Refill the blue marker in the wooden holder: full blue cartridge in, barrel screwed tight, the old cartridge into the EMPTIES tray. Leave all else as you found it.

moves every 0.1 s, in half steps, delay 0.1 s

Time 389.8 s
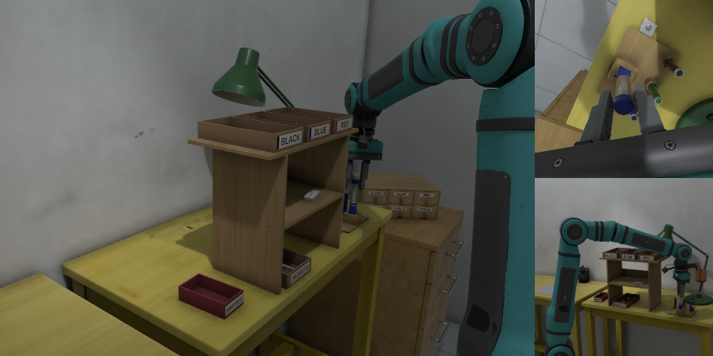C517 R559585520499600500401499511026

R500498500499652498500
R499496498499652498500
R499496498500652500500
R499498498500650500500
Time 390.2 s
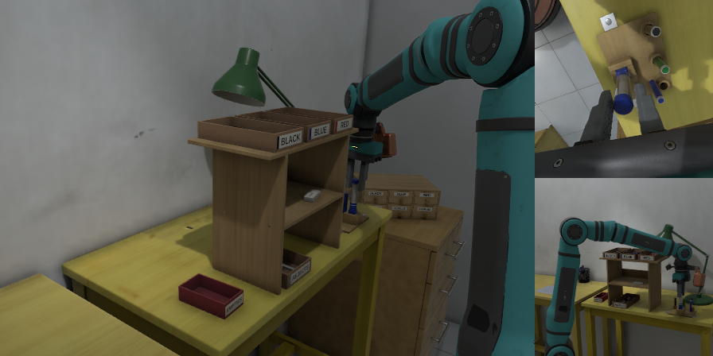C517 R559585520500600500442500582026

R499498498500650500500
R499498498499650498500
R501498497497652499500
R501498497498652501500
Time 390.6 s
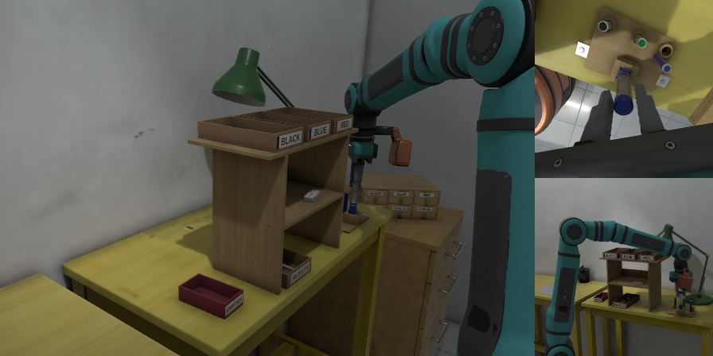C517 R558585520500600500522500598026

R502498499498652501500
R500498500500644500500
R500498500500604500500
R499498498500560500500
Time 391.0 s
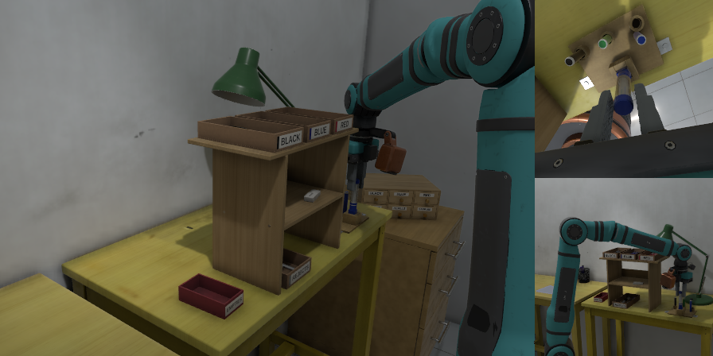C517 R559585520500600500586500551026

hold
hold
hold
hold
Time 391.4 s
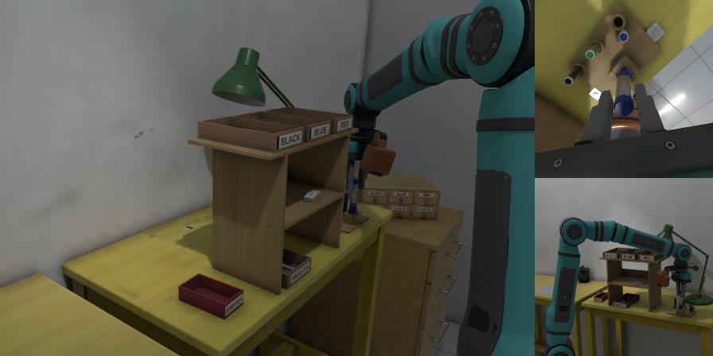C517 R558585520500600500594500535026

hold
R499498498500452500487
R499496498500406500500
R499496498500370500500
R499496498500356500500
